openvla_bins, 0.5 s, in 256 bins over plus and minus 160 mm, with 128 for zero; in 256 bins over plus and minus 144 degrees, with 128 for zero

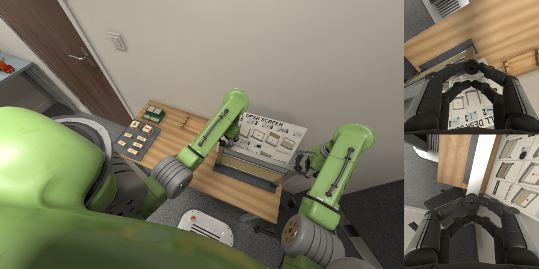R 423 142 641, 0 53 85, 11 -84 53, 20, tips 18 -17 147, 18 19 146, -18 7 143, -18 -7 143. L 108 27 713, 0 53 85, -65 -64 40, 20, tips 19 18 147, 18 -19 147, -18 -7 143, -18 7 143. Base. Camera 1655, 0 -53 -85

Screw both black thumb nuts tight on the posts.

119 137 122 128 156 173 10 128 128 128 128 127 128 128 127 128 128 129 128 130 140 121 128 156 172 11 128 129 128 128 127 129 128 127 128 128 129 128 128 128 128
